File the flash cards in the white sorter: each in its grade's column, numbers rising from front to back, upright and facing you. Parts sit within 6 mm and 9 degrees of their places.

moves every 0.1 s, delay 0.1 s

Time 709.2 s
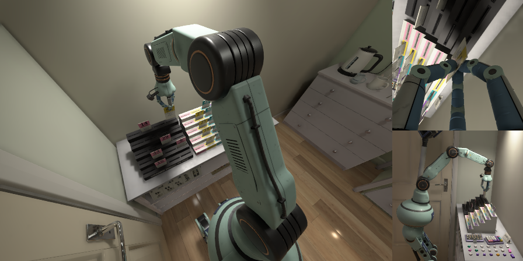C552 R472617382501600497452503587000t500491646i507504645m494504646e514531311 E471552

R544504533t500505498i496497498m503496498
R543503531t500504498i497498498
R539503528500500499500
R533503525499500499500t500504498i498498498m502496498
R525503519t500503498i499498499m501497499
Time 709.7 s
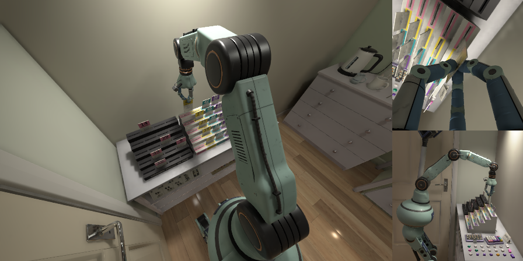C552 R492619397501600496452504587001t500490646i507505645m494504646e521537321 E471552

R518502513
R510500506t500505498i497498499m502496498
Rt500507497i495497497m505495497
R500500500t500508496i494496496m506494496
Rt500507497i495496497
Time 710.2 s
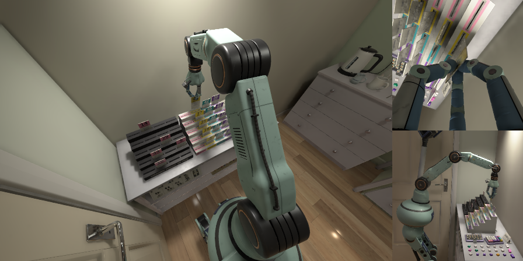C552 R499619402501600495452505587000t500490646i506504645m494503646e523538323 E471552

R500502500t500505498i497497498m503496498
R500508500500499499500
R501514499501498498500t500504498i498498499m502496498
R500515499m501497499
R500512499t500503498i499499499
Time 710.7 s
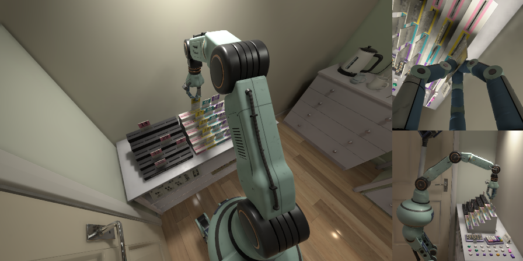C552 R500624402503600496450505587001t500490647i507505645m493503646e523539323 E471552

R500511500t500503499i500499500m500498500
R500511500
R500512500t500504498i499499499m502498498
R500512500t500503498i499499499m501498498
R500508500i500499499m500498499
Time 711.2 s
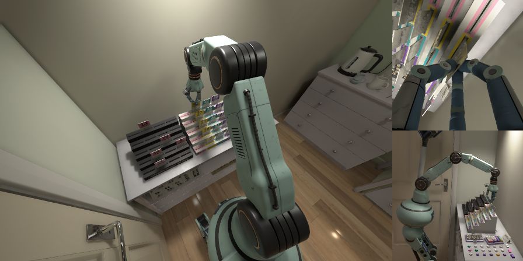C552 R500630402503600496450505587002t500490647i507505645m493504646e522541325 E471552

Ri499499499m501498499
Rt500506497i495497497m505495497
Rt500509496i492495496m508494495
Rt500507497i494496497m506495496
Rt500502499i499499499m502499499
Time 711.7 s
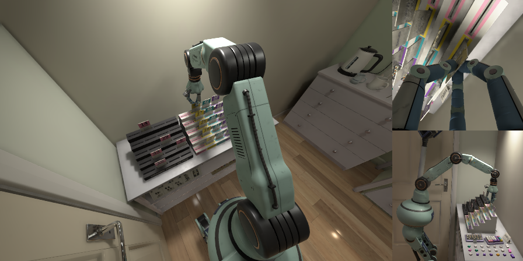C552 R500631402503600496450505587000t500491646i506505645m494504645e522541325 E471552

Rt500498500i502501500m498501500
Rt500496500i504502500m497502500
Rt500494500i505503500m495503500
Rt500493500i506503501m492504501
Rt500496500
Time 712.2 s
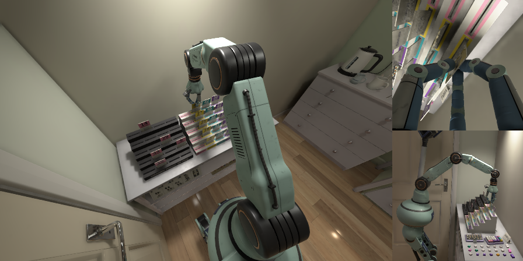C552 R500631402503600496450505587010t500485646i510507645m490506645e522541325 E471552

Ri504501501
hold
hold
R500498500
R500491500
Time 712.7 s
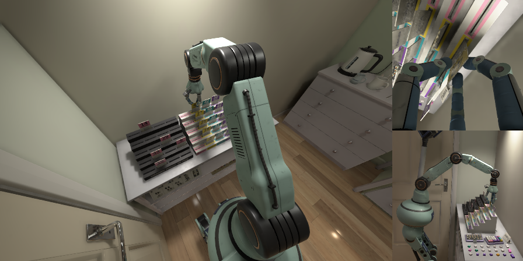C552 R500631402503600496450505587019t500482646i515509646m485509647e522541325 E471552

R500484500
R498476497
R496472490500500501500
R490483476
R485498463501501501500
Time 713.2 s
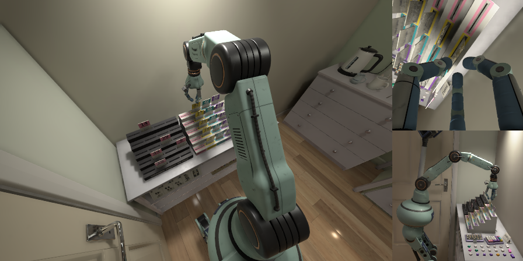C552 R498620398502600497450504587019t500482646i515509646m484509647e523534319 E471552

R482512458
R482520456
R482526458500500500500
R482527459
R483528459500501501500
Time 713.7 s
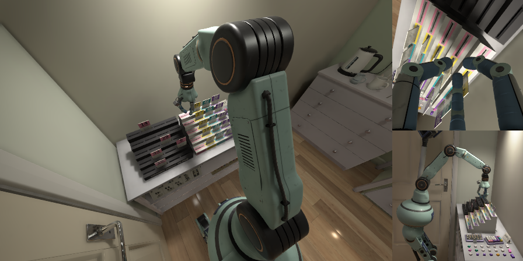C552 R489629376502600498451503587019t500482646i515509646m484509647e520526306 E471552

R483528460
R485526463501500501500
R487522468501500501500
R490516475
R493511483500501501500
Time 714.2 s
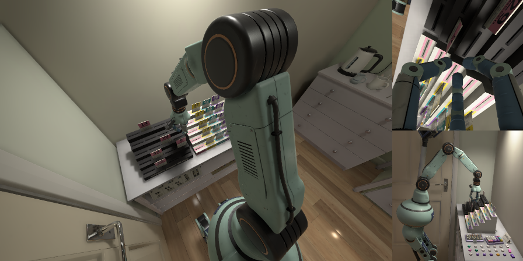C552 R480643356501600500452501588019t500482646i515509646m484509647e517523301 E471552

R496506491
hold
hold
hold
R500509500
R500517500500499500500t500504500i497498500m504498500
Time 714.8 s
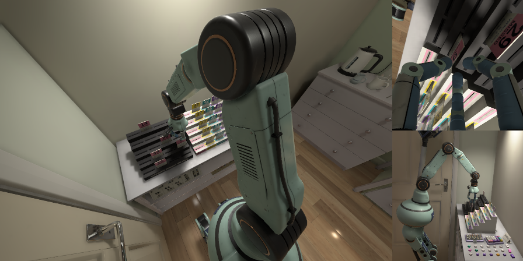C552 R479645353500600500452500588019t500482646i515509646m484509647e516524301 E471552

R501518499
R501515498t500504500i497498500m504498500
R501509497t500504500i497498500m504497500
Rt500504500i497498500m504498500
Rt500501500i498499500m501499499
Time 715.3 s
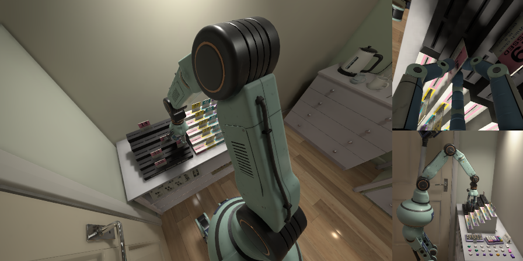C552 R479653352500600500452500587009t500488646i511506646m489506647e514526303 E471552

Rt500503498i496498498m505497497
R500498500t500506497i492496496m508495495
R500488500t500508496i490494494m510494494
R501477500i493495496m508495496
R507467500
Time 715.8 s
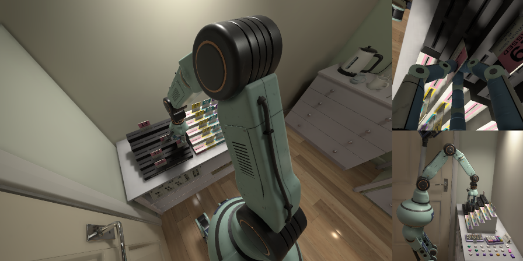C552 R479649352500600500451500587001t500490645i507504644m494504645e516524301 E471552

R515465501i493496496
R530483502499500500500t500507497
R542505502498500499500
R544518503497500499500
R538521503497500499500
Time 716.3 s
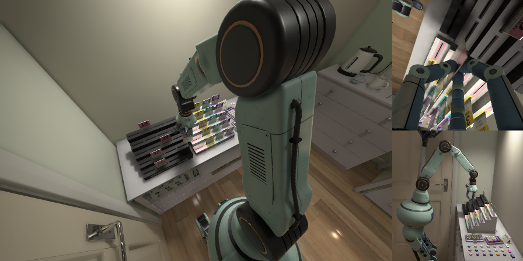C552 R494641353500600498452502587000t500491646i507505645m494504645e524519298 E471552

R529519502498500498500
R519513501499500498500i493495496m506494496
R510507501499500499500
hold
hold
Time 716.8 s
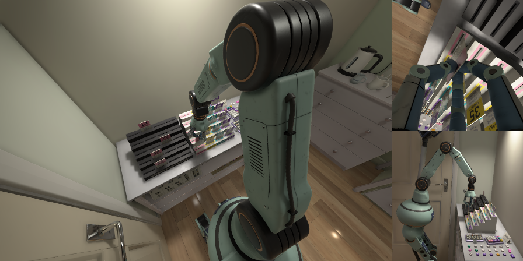C552 R505648353502600495451505587000t500491646i506504645m494504645e526521302 E471552

hold
R500507499501499500500
R500514499501498500500
R500515499
R500512500500499500500
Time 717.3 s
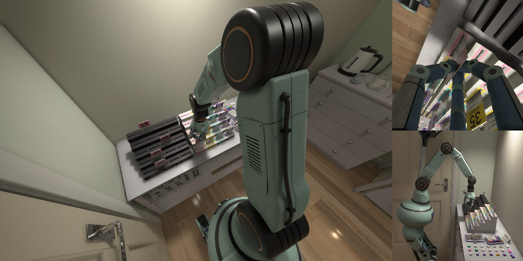C552 R505653353502600496450505586000t500491646i506504645m494504645e525523304 E471552

R500511500
R500511500
R500512500
R500512500
R500508500
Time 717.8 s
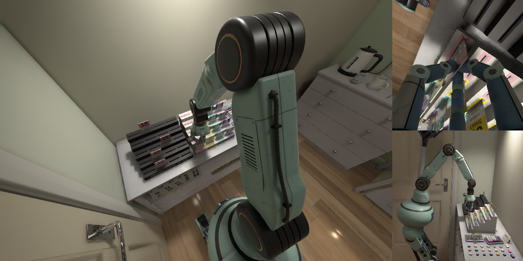C552 R505659353502600496450505586000t500491646i506504645m494504645e523526308 E471552

R500503500
hold
hold
Rt500506497i495497497m504495497
Rt500502499i498499499m502498499
Rt500499500i501501500m499501500
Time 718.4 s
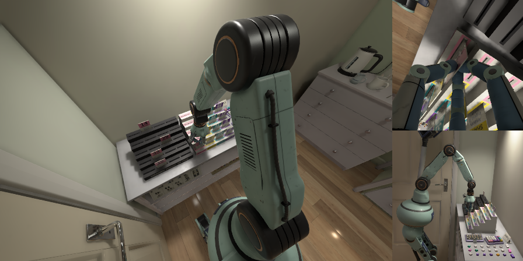C552 R505660353502600496450505586001t500490646i507505645m494504645e523526308 E471552

Rt500497500i503501500m497502500
Rt500495500i504502500m496502500
Rt500493500i506503501m493503501
Rt500495500i506503501m494503501
hold
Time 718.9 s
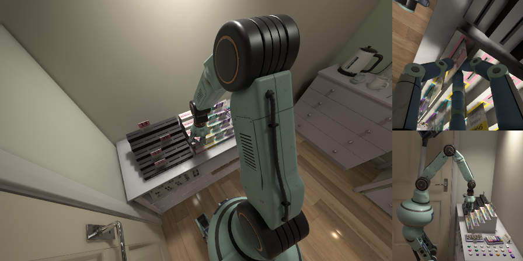C552 R505660353502600496450505586015t500483646i513508646m487507646e523526308 E471552

Ri503501501m497502501
R500499500
R500498500
R500492500
R499484500t500500501
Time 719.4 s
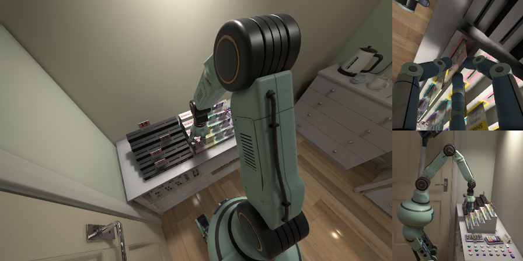C552 R505658353502600496450505586020t500482646i515509646m485509647e523525307 E471552

R497475500
R493469500
R482467502501501501500
R470468505
R461472506
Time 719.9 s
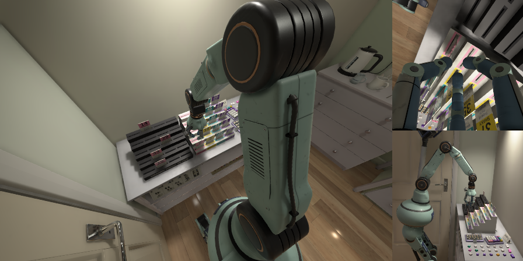C552 R497642354501600497450503587020t500482647i515509646m485509647e525520299 E471552

R456476507500500500500
R453480507
R453484507
R452485508501500501500
R451486508
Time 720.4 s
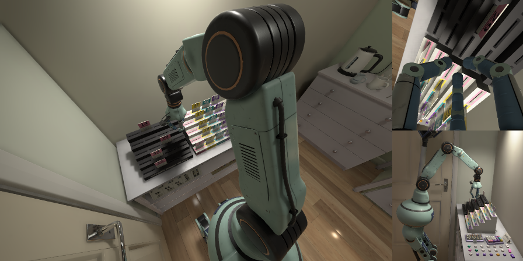C552 R472632358501600498450503587020t500482647i515509646m485509647e516523300 E471552

R450487507501501501500
R450488507
R450488508
R451489508501500501500
R455491507
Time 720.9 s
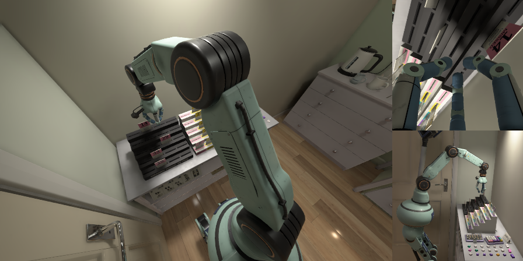C552 R445625362501600499451502587020t500482647i515509646m485509647e503533305 E471552

R461493505
R470496504501501501500
R480500504
R490501502
hold
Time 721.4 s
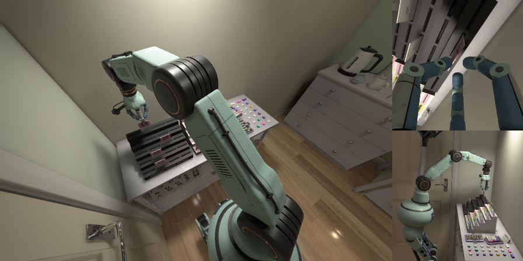C552 R431623364500600500452500588020t500482647i515509646m485509647e494541308 E471552

R500500500
hold
R500501500
R501508499
R502515498t500506500i496498500m505497500
R501518499
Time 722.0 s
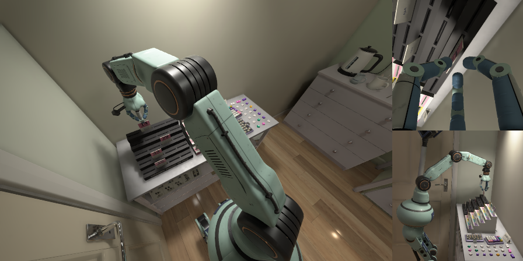C552 R431627364500600500452500588018t500484647i515509647m485509647e494541308 E471552

R500515500t500506500i496498500m505497500
R500509500t500504500i496497500m504498500
Rt500504498i496498498m504497498
Rt500501500i497498500m502499500
Rt500504498i497498498m504497498
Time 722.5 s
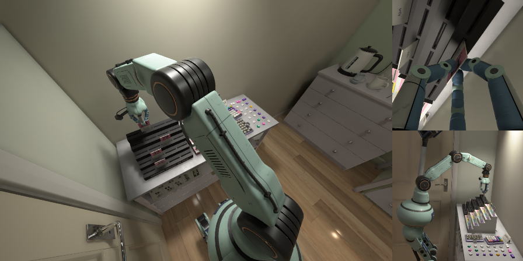C552 R431631364500600500452500588005t500490647i509506646m491505646e494542308 E471552

R500498501t500507497i494496496m507495496
R500488501t500508496i493495495m508495495
R501477500t500506497i496496497m505496496
R507467499i498497498m504496497
R515463499
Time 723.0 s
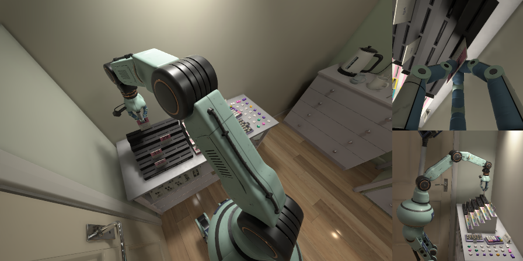C552 R433622364500600500452500588001t500491646i507505645m494505645e496539307 E471552

R531471500t500506497i497496498m504495497
R546485500t500507496i495495497m505494496
R553499499499500499500t500508496m506494496
R554508499
R552515500499499499500i495494497
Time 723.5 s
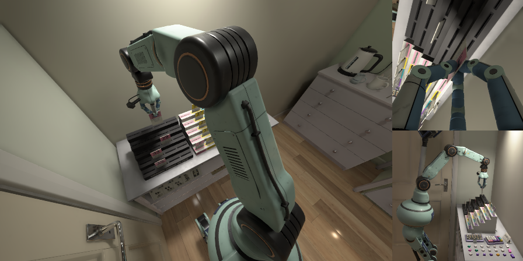C552 R456616364500600499452501588001t500491646i507505645m494505645e510526301 E471552

R552518500498499499500
R552521499
R552522499t500507497i494496497m507495496
R550523500499500499500
R548526500t500506497i496497497m505496497
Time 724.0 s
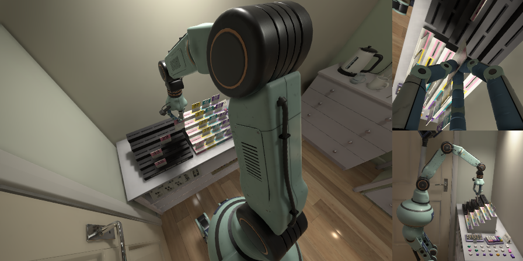C552 R486628364500600497451503587000t500491646i507505645m494505645e522521300 E471552

R541527500499500499500t500505498i497497498m504497498
R533526500t500503498i499498499m502497498
R522523500499500499500i500498499m502498498
R511519500t500502499i500499500m501498499
R504511500t500504498i499498499m502497498
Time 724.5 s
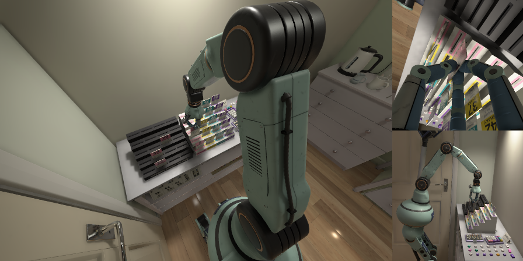C552 R499640363501600495451505587002t500491646i507505645m493505645e525522303 E471552

R501504500500500499500t500507497i495496497m506495497
Ri494495496m506495496
Rm506495496
R500501500t500506497i496496498m505496497
R500507498t500505497i497497498m504496497
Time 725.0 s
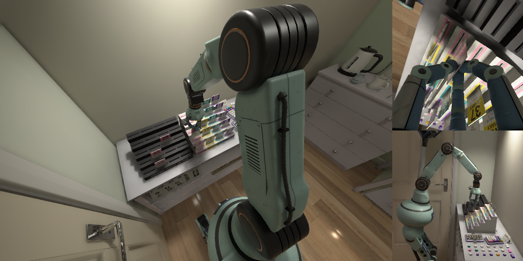C552 R500641363502600495451505587001t500491646i507505645m494505645e525523304 E471552

R500514497499500499500
R500515498t500505498i498497498m503497498
R500512500i496497498m504496498
R500510500t500507497i495496497m506495497
R500511500m505495496
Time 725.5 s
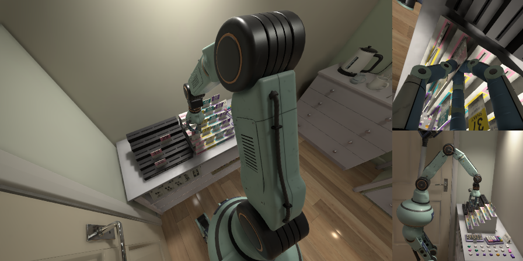C552 R500648363503600494451506587001t500491647i507505645m494505646e523525307 E471552

R500512500t500505497i497497498m504496497
R500512500t500504498i498498499m502497498
R500508500t500503498i499499499m501498499
R500503500i499498499
Rt500504498i498498499m503497498
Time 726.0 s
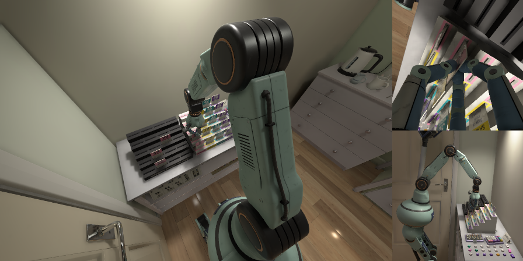C552 R500653363503600494451506587002t500491646i507505645m493505646e522527310 E471552

Rt500506497i496496498m505495497
Rt500505498i496497498m504496497
Rt500502499i499499499m501499499
Rt500499500i501501500m499501500
Rt500497500i503502500m497502500
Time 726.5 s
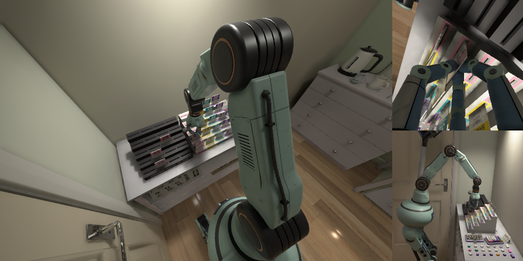C552 R500652363503600494451506587003t500490647i507506645m493505645e522527310 E471552

Rt500495500i505503500m495503500
Rt500492500i506503501m493503501
Rt500494500i505502501
Rt500497500i504501501m496501501
hold
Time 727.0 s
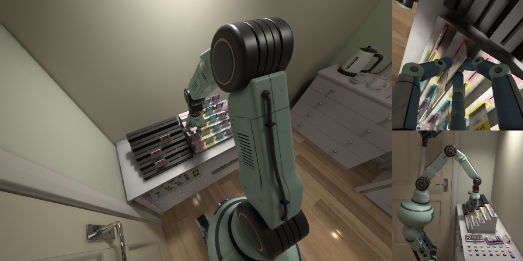C552 R500652363503600494451506587018t500482647i514509646m486509646e522527310 E471552

R500499500
R500498500
R500491500
R500483500
R498474497
R493469493501500501500
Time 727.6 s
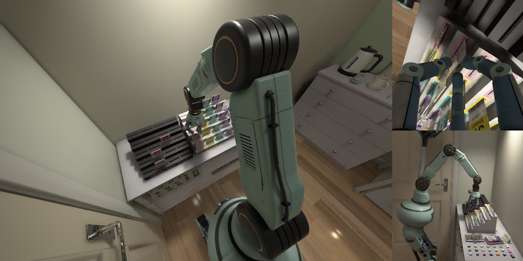C552 R500647362503600495451506587019t500482647i515509646m485509646e523524306 E471552

R480473484
R468482474
R461496469501500500500
R458508467
R457514466501500501500
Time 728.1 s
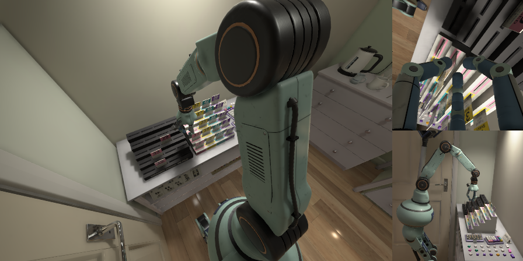C552 R485638351502600497451504587019t500482647i515509646m485509646e520520296 E471552

R459517466
R459518466m499500500
R460519467500500501500
R463518470501500502500
R468515474
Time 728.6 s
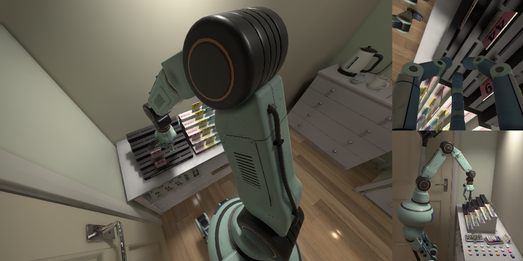C552 R463648333502600498451502587020t500482647i515509646m485509646e509523294 E471552

R476511480501501501500
R483508487
R491504493500500501500
hold
hold
